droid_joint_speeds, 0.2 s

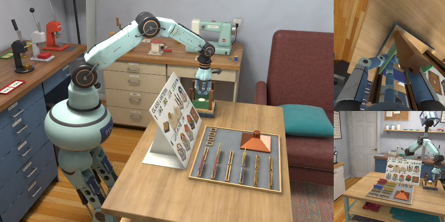R joints -33 47 71 -3 58 122, 509 342 948, -2 0 -100, 4 -100 -1, 1, tips 0 -11 147, 6 4 146, -6 4 146. Torso joints 306. Base. Camera 742 -1400 1780, -21 85 -48, 97 24 0

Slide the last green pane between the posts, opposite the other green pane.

[0.00, 0.04, 0.01, 0.00, -0.05, 0.00, 1.00, 0.000, 0.000, 0.000, 0.000, 0.000, 0.000, 0.000, 0.000, 0.000, 0.000, 0.000, 0.000, 0.00]
